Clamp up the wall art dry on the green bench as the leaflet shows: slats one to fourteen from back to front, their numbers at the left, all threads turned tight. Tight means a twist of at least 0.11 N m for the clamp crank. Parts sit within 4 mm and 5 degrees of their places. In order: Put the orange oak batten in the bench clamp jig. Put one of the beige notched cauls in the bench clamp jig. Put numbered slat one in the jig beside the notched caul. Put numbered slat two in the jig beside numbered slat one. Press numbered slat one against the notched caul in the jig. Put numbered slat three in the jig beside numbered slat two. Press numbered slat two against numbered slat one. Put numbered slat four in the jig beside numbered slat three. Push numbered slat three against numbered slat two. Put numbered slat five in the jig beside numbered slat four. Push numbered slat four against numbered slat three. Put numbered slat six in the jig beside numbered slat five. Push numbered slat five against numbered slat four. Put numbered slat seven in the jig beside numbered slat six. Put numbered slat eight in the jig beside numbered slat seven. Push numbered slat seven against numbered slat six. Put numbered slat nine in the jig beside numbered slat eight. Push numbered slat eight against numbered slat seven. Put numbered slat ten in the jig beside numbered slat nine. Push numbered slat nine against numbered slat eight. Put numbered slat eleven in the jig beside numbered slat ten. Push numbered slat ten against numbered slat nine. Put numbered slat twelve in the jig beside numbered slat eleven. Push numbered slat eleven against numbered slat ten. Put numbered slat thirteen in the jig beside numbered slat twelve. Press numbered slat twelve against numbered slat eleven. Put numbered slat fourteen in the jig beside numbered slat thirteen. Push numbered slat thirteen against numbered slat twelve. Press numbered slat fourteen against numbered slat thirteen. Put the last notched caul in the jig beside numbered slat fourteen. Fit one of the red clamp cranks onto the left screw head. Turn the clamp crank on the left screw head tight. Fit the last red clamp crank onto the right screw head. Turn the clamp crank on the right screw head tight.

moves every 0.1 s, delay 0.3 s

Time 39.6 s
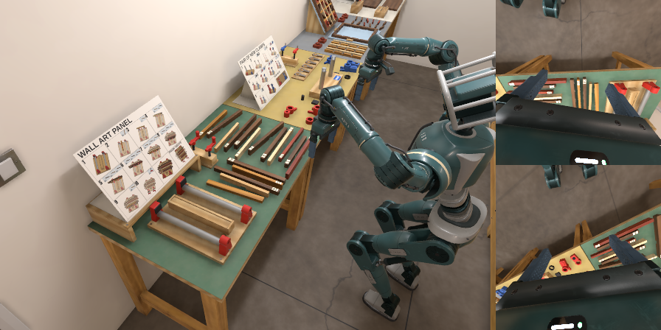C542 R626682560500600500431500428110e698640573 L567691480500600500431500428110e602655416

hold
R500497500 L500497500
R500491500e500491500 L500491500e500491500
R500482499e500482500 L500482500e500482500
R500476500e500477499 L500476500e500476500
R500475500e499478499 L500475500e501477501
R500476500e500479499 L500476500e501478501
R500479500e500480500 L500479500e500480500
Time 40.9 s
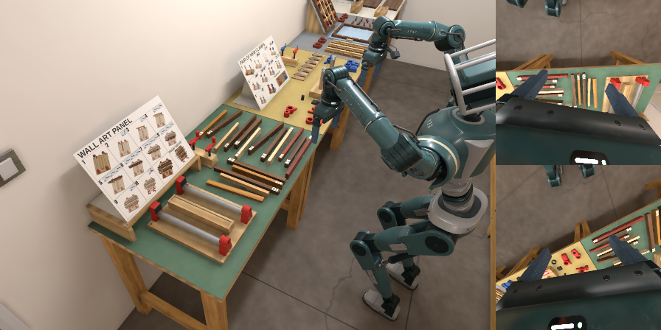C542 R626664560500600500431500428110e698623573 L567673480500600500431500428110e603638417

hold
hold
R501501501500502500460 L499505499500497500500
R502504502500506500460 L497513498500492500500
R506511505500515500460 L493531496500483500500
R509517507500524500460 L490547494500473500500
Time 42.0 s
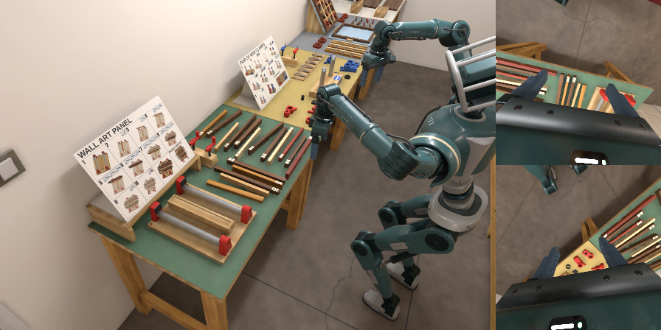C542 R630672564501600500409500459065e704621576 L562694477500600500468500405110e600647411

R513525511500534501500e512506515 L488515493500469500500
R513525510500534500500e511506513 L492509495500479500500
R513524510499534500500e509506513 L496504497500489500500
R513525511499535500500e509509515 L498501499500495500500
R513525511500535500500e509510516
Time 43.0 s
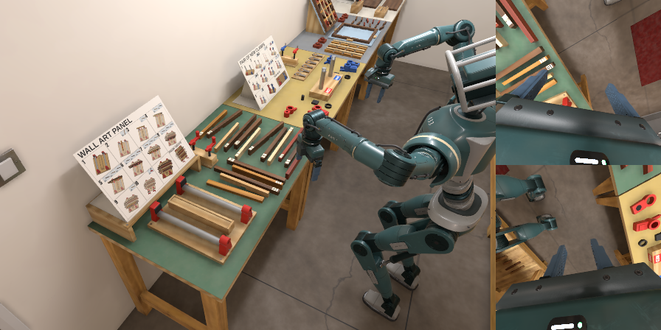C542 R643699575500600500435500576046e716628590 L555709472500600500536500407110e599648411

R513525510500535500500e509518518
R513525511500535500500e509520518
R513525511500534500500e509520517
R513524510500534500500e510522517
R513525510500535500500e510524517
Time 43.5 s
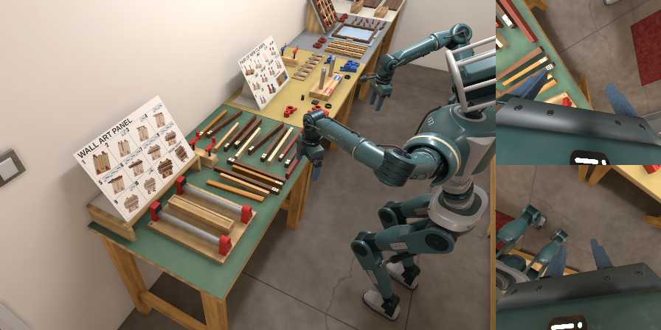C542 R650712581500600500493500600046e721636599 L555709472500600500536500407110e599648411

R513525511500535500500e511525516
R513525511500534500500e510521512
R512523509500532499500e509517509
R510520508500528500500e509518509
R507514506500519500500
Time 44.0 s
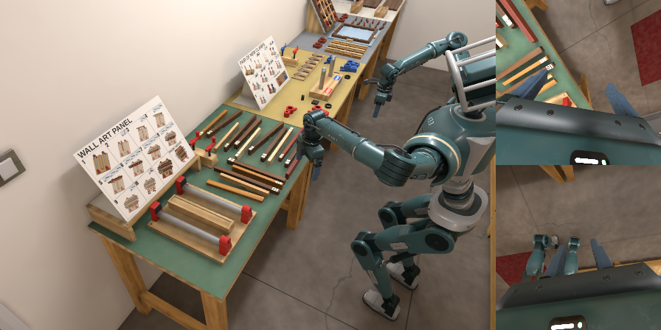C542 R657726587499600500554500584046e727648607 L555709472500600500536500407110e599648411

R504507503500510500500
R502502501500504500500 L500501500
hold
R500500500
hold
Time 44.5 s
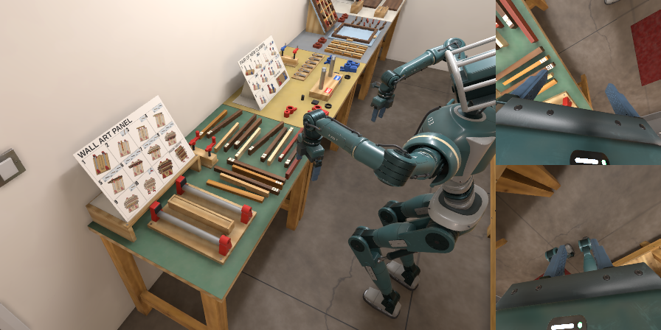C542 R661733590500600500580500559046e729653610 L555709472500600500536500407110e599648411

hold
B501501501
B503504502
B505507504
B507510506
B509512508
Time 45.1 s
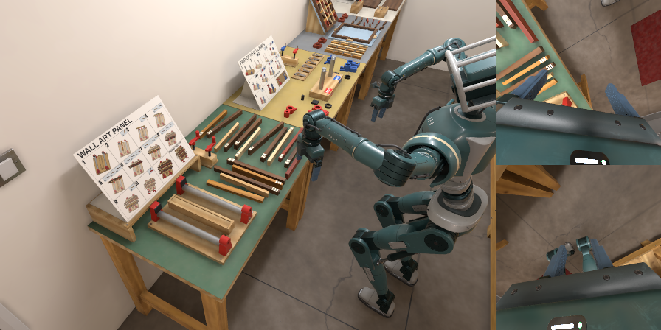C542 R660733590500600500580500560046e728653610 L555709472500600500536500407110e598648411

B511515509
B513518511
B515520512
B517523514
B518525515
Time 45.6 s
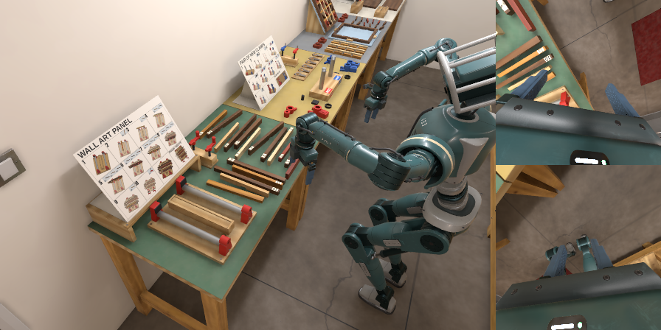C542 R648733587500600500578500562046e716653609 L547709466500600500539500408110e592648406

B520527517
B521529518
B523532519
B524533520
B525534521
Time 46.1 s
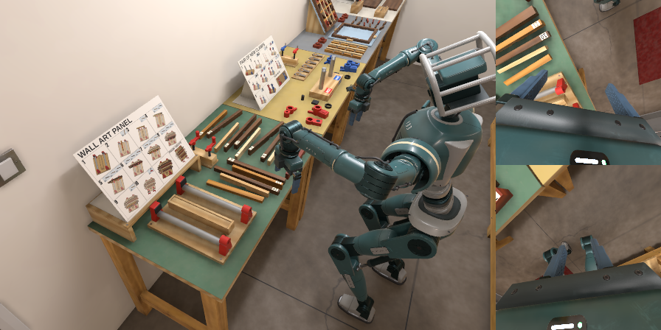C542 R626733581500600500575500567046e692653606 L532709454500600500544500410110e580648397

B526536522
B527538523
B528539524
B528539524
B528540525
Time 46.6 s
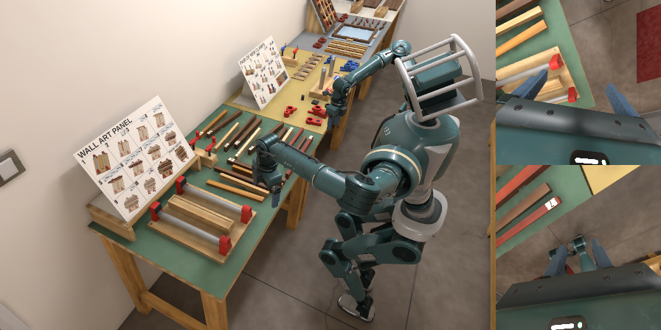C542 R596733570500600500569500572046e660653601 L512709436500600500551500414110e565648383

B529541525
B530542525
B530542525
B529541525
B529540525
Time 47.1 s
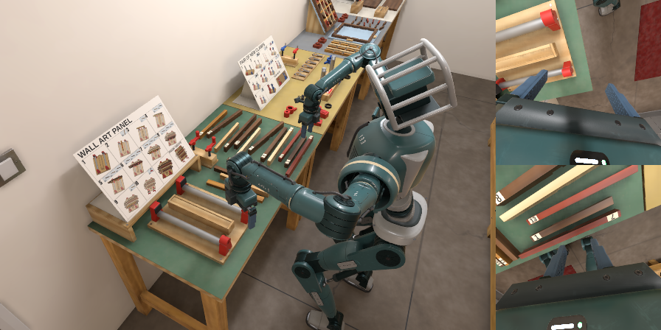C542 R563733554500600500562500578046e623653591 L492709413500600500559500419110e549648365

B529540525
B529540524
B528539523
B527537523
B526536523
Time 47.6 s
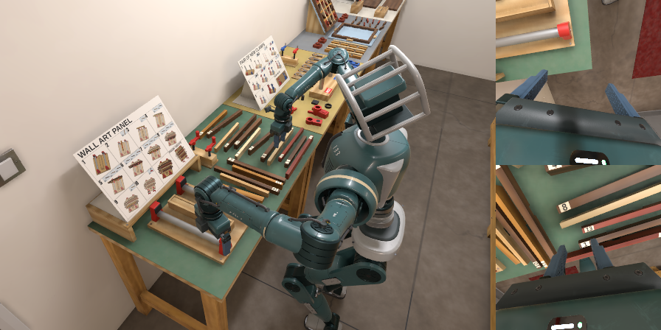C542 R531733536500600500555500584046e588653578 L473709389500600500566500425110e535648347

B525535522
B524534520
B523532519
B522530518
B520528517
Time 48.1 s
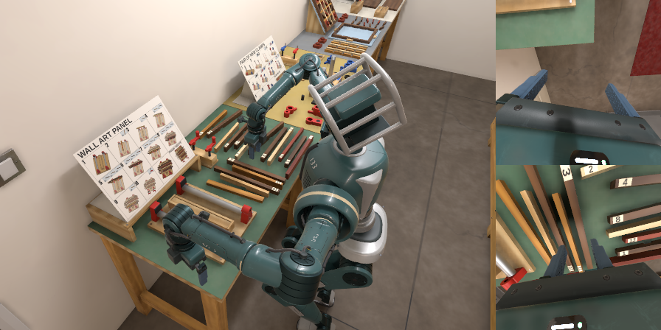C542 R504733517500600500547500588046e558653564 L459709366500600500572500431110e524648329

B519526516
B517523515
B515521513
B513518511
B512515509
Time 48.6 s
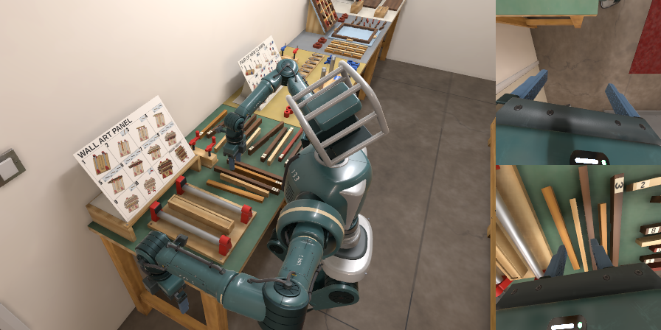C542 R485733502500600500542500591046e536653552 L449709348500600500576500435110e517648315

B510513508
B508511507
B505507505
B503504503
hold
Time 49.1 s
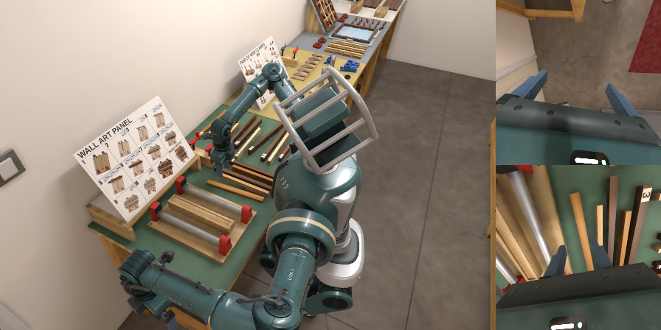C542 R475733493500600500539500592046e524653544 L444709337500600500578500438110e513648307

hold
hold
R500504501
R500510502
R501521504e497517506
R501528506e496523507
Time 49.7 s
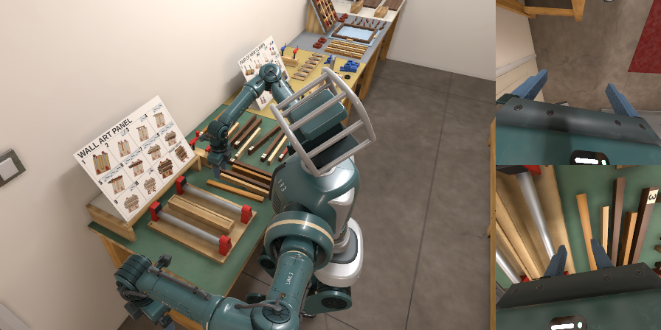C542 R474733491500600500538500592046e522653544 L444709336500600500579500438110e513648306

R500524506
R500514504
R500506501
hold
hold
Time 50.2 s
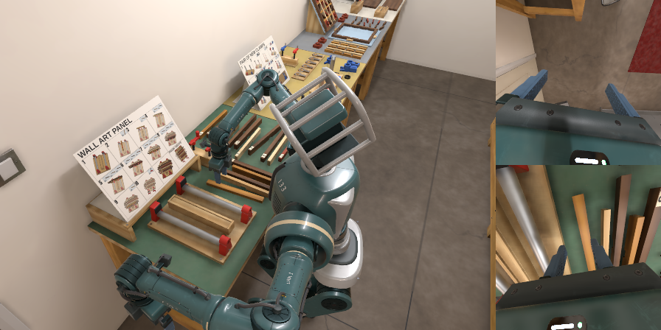C542 R474744494500600500538500592046e520661546 L444709336500600500579500438110e513648306

R500500500
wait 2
R503505502e502508504
R506512504e504516508
R509522506500501499500
R509529506
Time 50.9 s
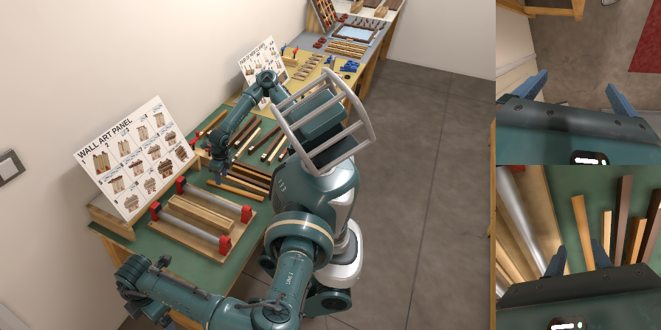C542 R474746494500600500538500592046e521662546 L444709336500600500579500438110e513648306

R506529504e499519503
R502523501e498520503
R500513500e499514502
R500506500
hold
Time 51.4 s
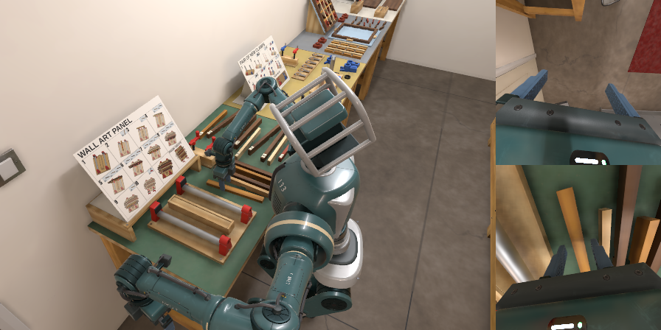C542 R478759496501600500539500592046e521672549 L444709336500600500579500438110e513648306

hold
R500500500500500500460
R500500500500500500460
R500500500500500500460
R500500500500500500465
hold
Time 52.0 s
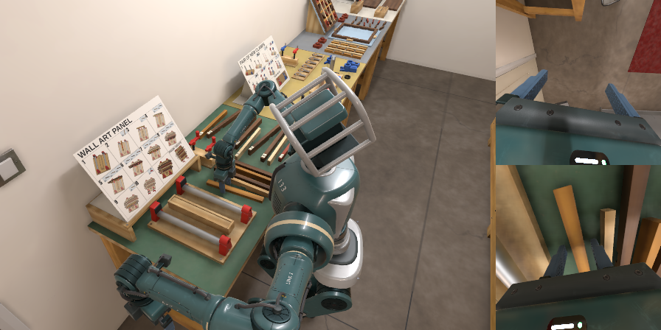C542 R478760496501600500539500592040e521674549 L444709336500600500579500438110e513648306

hold
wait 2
R500496500
R499491500
R498478499
R497465496
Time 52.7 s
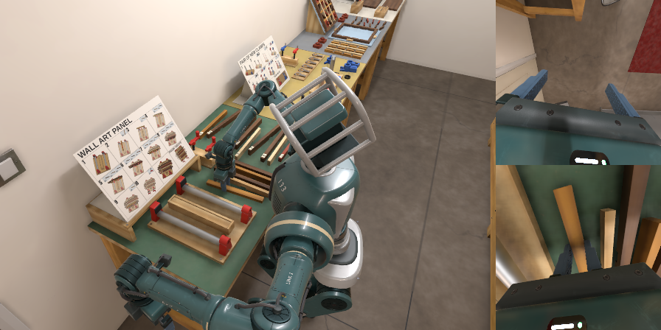C542 R478760496501600500539500592023e521673549 L444709336500600500579500438110e513648306

R492455490500501500500
R485451483500502500500
R479451477500502500500e483475482
R476454472500502500500e479473477
R471467466500502500500
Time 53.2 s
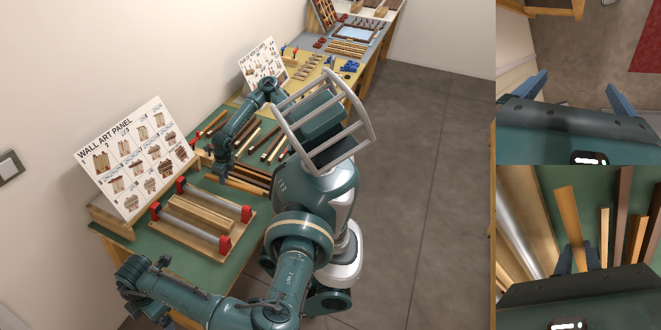C542 R475744494500600500540500592023e521666548 L444709336500600500579500438110e513648306

R466482461500503500500
R463498457500503500500
R463509457
R467519462499502501500
R473524469
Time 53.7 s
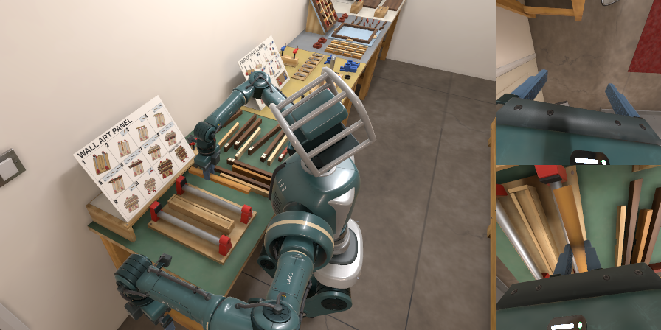C542 R460726476501600500544499590023e505658531 L444709336500600500579500438110e513648306

R483520481500501501500
R490512490
R496505497
hold
hold
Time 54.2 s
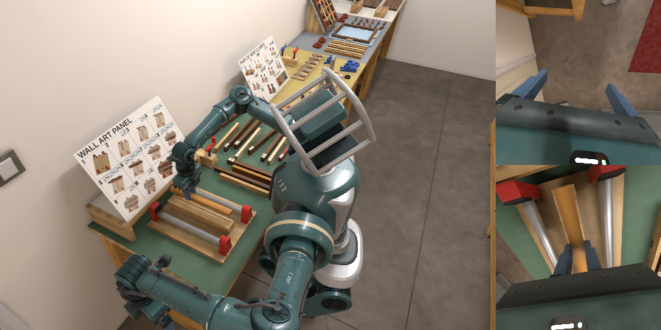C542 R447735460500600500546500589023e493664516 L444709336500600500579500438110e513648306

hold
R500500500
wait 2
R501504500499501499500
R502509499499500497500
R502514499498500496500
R502516498498500496500
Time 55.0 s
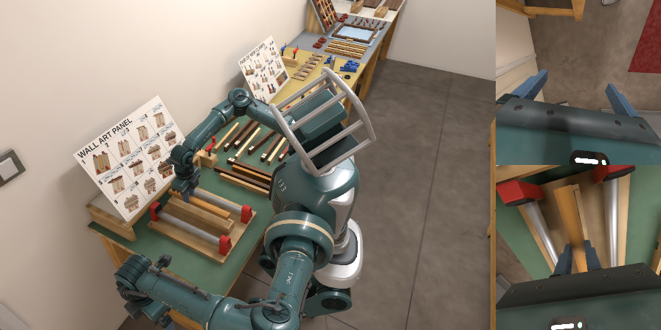C542 R446737459500600500547500588023e493664516 L444709336500600500579500438110e513648306

R502515499
R501512500
R500509500
R498507501
R496504502
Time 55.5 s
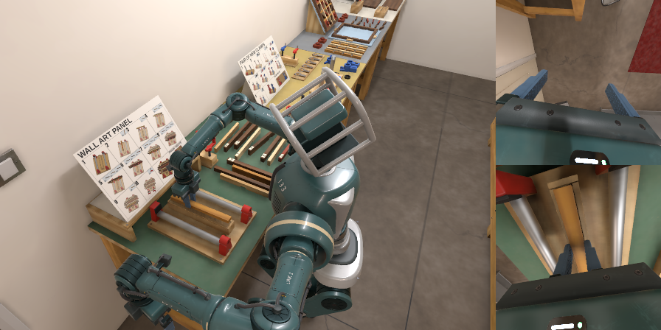C542 R447744459505600497547500588023e491669515 L444709336500600500579500438110e513648306

R496501502500500501500
R498501501501500501500
R499502501501500502500
R499502501501500503500
R499502501501500502500
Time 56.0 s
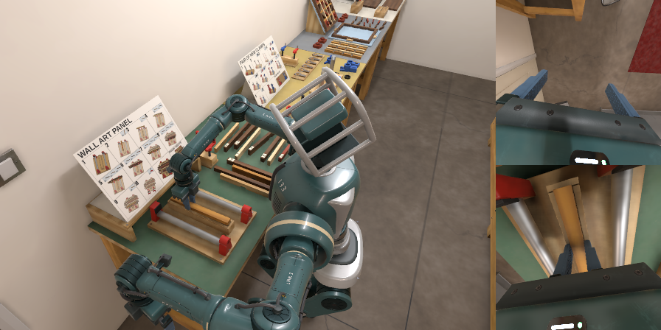C542 R446746459504600498547500588023e491670515 L444709336500600500579500438110e513648306

hold
hold
R499501501500500501510
R499501501500500501509
hold
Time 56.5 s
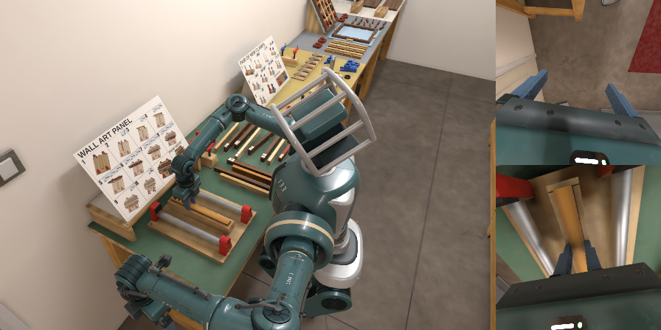C542 R446747459502600499547500588023e491670515 L444709336500600500579500438110e513648306

hold
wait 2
R500496500
R500490500
R501478501
R505469504e507481505
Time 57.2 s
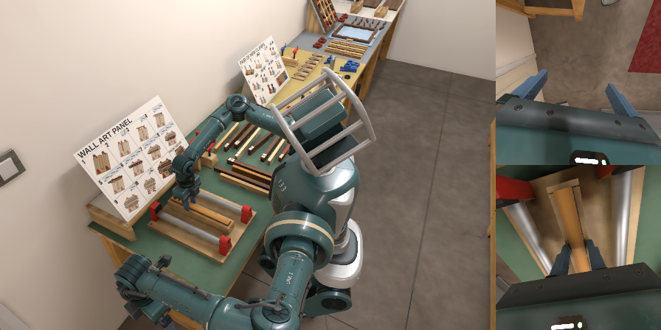C542 R446747459501600499547500588032e491670515 L444709336500600500579500438110e513648306

R515470514e515479517
R526477526500500500490e523481529
R536488537e531488540
R543496543
R547500545
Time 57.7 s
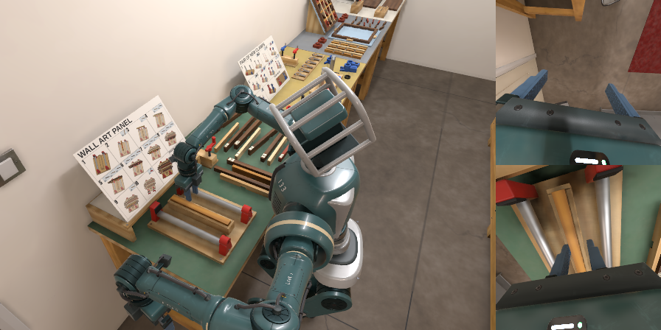C542 R452734465500600500547500588030e497661523 L444709336500600500579500438110e513648306

R547502545
R546507545
R544514543
R540522538
R534527532e540519521
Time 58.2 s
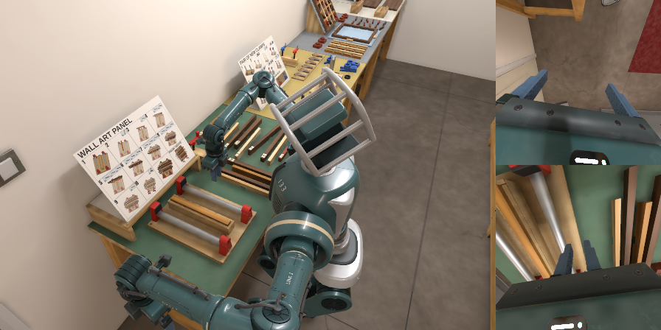C542 R475733489500600499547501588022e521661546 L444709336500600500579500438110e513648306

R522521522e527512512
R512512511
R504505504
hold
hold
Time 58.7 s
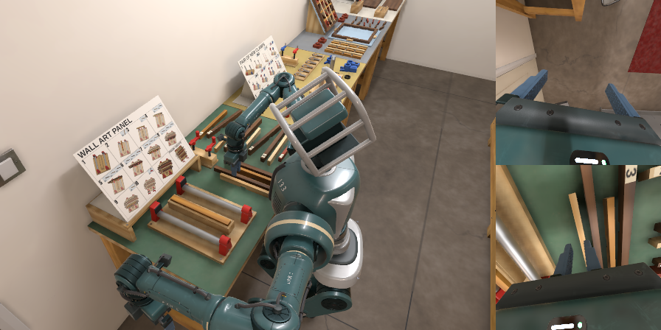C542 R490743503500600499547501588022e539669556 L444709336500600500579500438110e513648306

hold
R500500500500501500500
hold
hold
R502505499
R505510498
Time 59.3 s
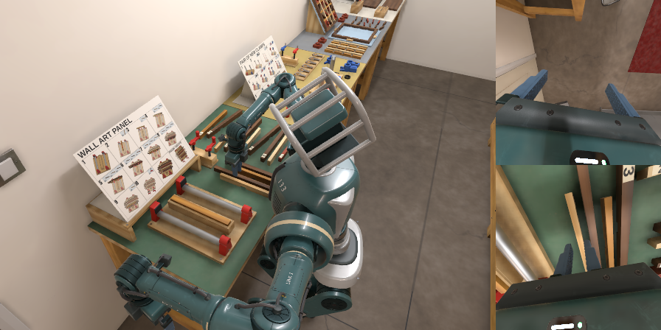C542 R490744503500600500547500588022e540669557 L444709336500600500579500438110e513648306

R507517498
R507521498501499500500
R505521498e496514501
R502518499
R500517500
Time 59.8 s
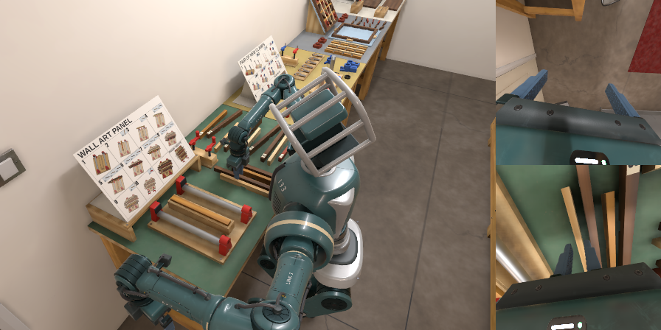C542 R493750502500600500547500588022e539672557 L444709336500600500579500438110e513648306

R500516500
R500511500
R500505501
hold
R500500500
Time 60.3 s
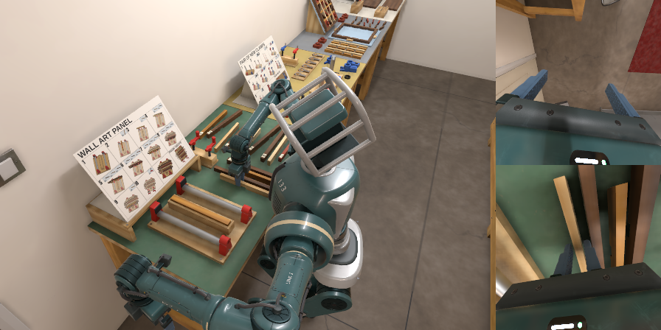C542 R493759502500600500547499588022e537677557 L444709336500600500579500438110e513648306

R500500500500500500478
hold
hold
hold
hold
hold
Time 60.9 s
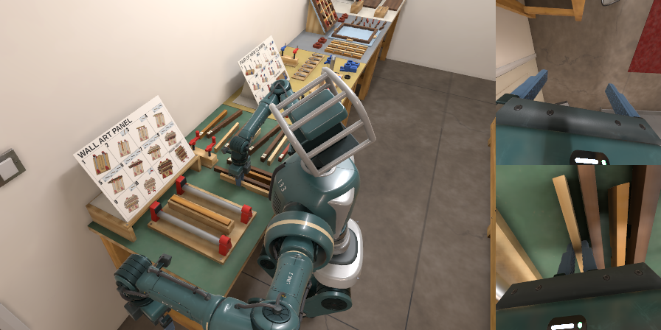C542 R493759502500600500547500588014e537677557 L444709336500600500579500438110e513648306

R500496500
R499490499
R496476497500498500500
R491463495500493500500
R480455489500484500500
R469454483500475500500e474475486
R461455478500469500500e466473480
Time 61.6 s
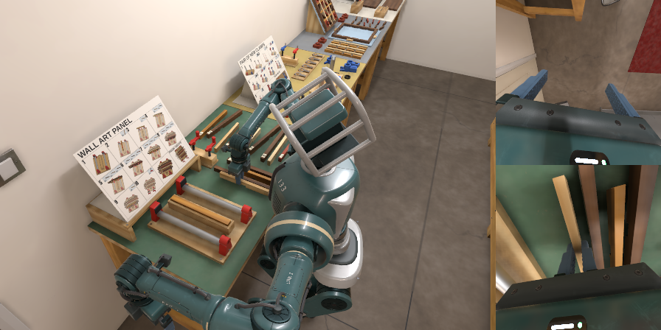C542 R492752502500600500545500589013e537673557 L444709336500600500579500438110e513648306

R457459475500466500500
R451469472499465500500
R447482470499465500500
R444493468500465501500
R443499467500465502500
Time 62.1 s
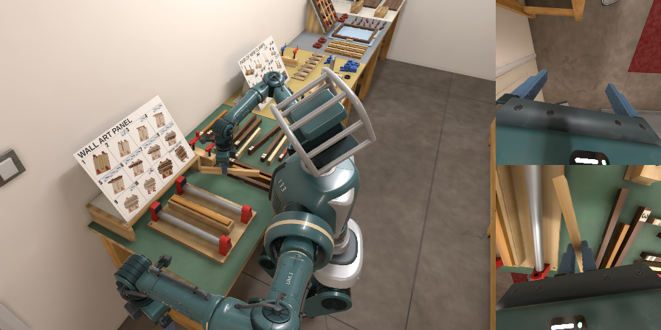C542 R473729491500600500495500600013e519662545 L444709336500600500579500438110e513648306

R442505468500465501500
R443510469500466501500
R446516471500467501500
R454518475500471502500
R468514483501479502500
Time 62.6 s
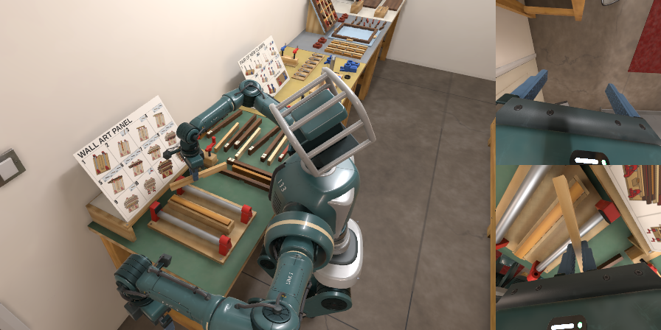C542 R444727473501600500436501577013e496666522 L444709336500600500579500438110e513648306

R482508492501489501500
R492504498500495501500
hold
hold
hold
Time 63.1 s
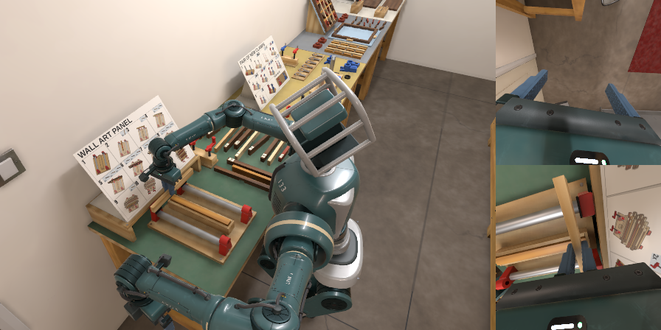C542 R426733463500600500412500547013e487672507 L444709336500600500579500438110e513648306

hold
R500503501
R500506501501501500500
R501514501
R501520501
R500521501500500499500
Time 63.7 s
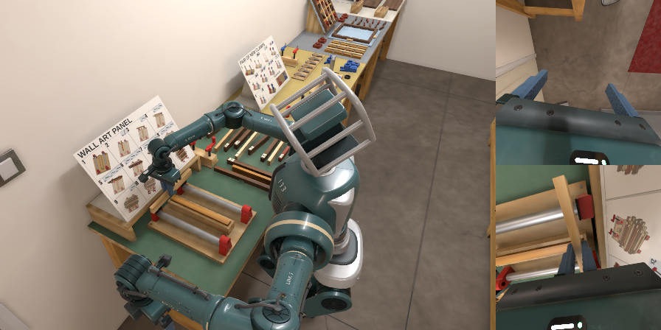C542 R426734463500600500411500546013e487673507 L444709336500600500579500438110e513648306

R499518501
R498511501
R498505501
R499501501
hold
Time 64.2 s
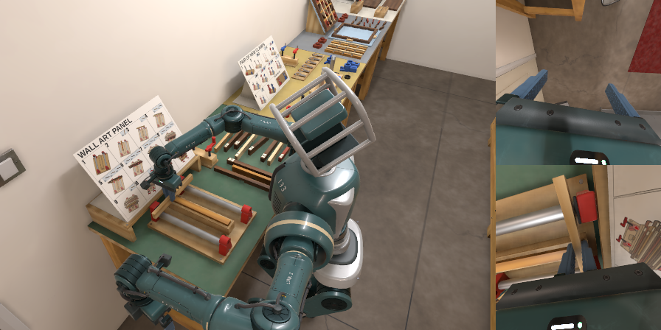C542 R426743464501600500412500547013e487678507 L444709336500600500579500438110e513648306

hold
R500501501500500500510
R500501500500500500507
R500501500
hold
hold
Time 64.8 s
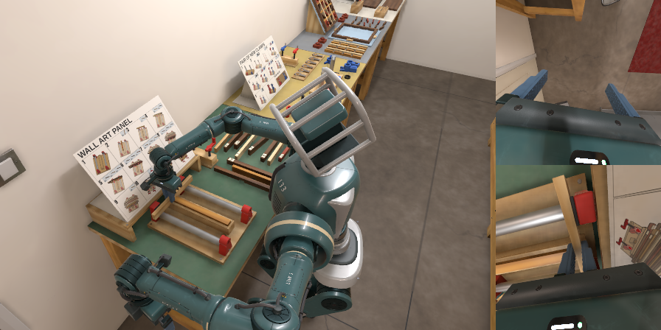C542 R426744464500600500412500547020e487678507 L444709336500600500579500438110e513648306

hold
R500496500
R500489500e500491499
R502477501
R506468504
R519472513
R534482522500500500506
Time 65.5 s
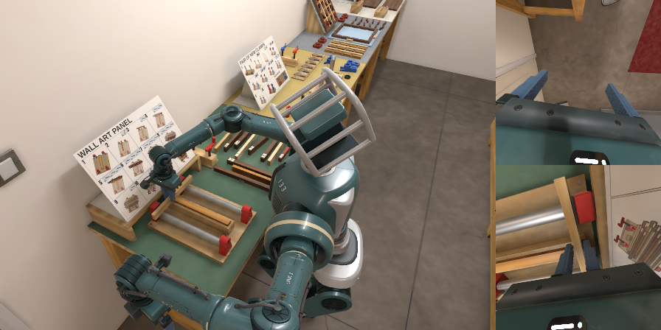C542 R426739464500600500412500547020e487675507 L444709336500600500579500438110e513648306

R547494530
R554500535
R557504537
R557504537
R558504537e549500544
